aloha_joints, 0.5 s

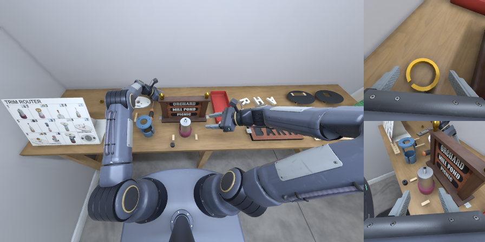R joints 29 6 9 130 48 46 56, 374 -166 217, 33 71 -62, 91 -42 0, 60. L joints -2 74 -21 45 52 56 81, 720 92 52, 27 -64 -72, -92 -40 0, 104. Torso joints 587. Base. Head -3 56. Camera 44 -5 728, 55 -3 -83, -6 -100 0
[-0.042, 1.299, -0.364, 0.787, 0.912, 0.971, 1.413, 0.94, 0.505, 0.099, 0.153, 2.262, 0.843, 0.796, 0.969, 0.54, 0.587, 0.000, 0.000, 0.000, -0.056, 0.983]

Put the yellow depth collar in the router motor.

[-0.022, 1.379, -0.352, 0.715, 0.914, 0.956, 1.412, 0.94, 0.505, 0.099, 0.153, 2.262, 0.843, 0.796, 0.969, 0.54, 0.587, 0.000, 0.000, 0.000, -0.056, 0.982]
